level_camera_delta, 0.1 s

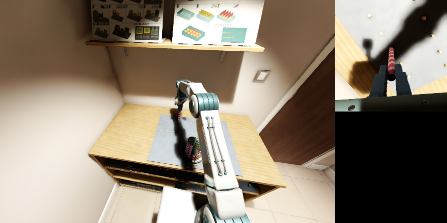R 102 588 687, 1 100 0, -59 1 -81, 12. Base. Camera 1549, 0 66 75, 100 0 0

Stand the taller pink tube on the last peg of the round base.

R500495500500500500498 B500500500
